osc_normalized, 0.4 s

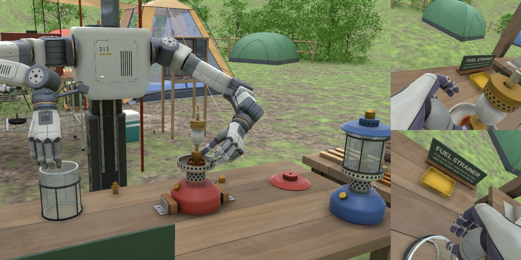R 535 -267 177, -16 7 -98, 97 -15 -17, 17, tips 15 31 124, 21 63 125, 4 63 125, -13 63 122, -27 66 109. L 630 144 170, -16 -77 -62, -98 20 0, 66, tips 15 -6 124, 23 -87 125, 6 -87 125, -10 -40 66, -21 -39 60. Base. Camera 1548 -340 524, -87 42 -26, 43 90 2

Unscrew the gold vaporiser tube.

[0.000, 0.000, 0.000, 0.000, 0.000, 0.000, 0.64, 0.000, 0.000, 0.000, 0.000, 0.000, 0.000, 0.000, 0.000, 0.000, 0.000, 0.000, 0.000, 0.000, 0.000, 0.000, -0.087, -0.124, 0.008, 0.000, 0.000, 0.000, -0.36, 0.001, -0.008, 0.003, 0.000, 0.000, 0.000, 0.000, 0.000, 0.000, 0.000, 0.000, 0.000, 0.000, 0.000, 0.000, 0.000, 0.000, 0.001]
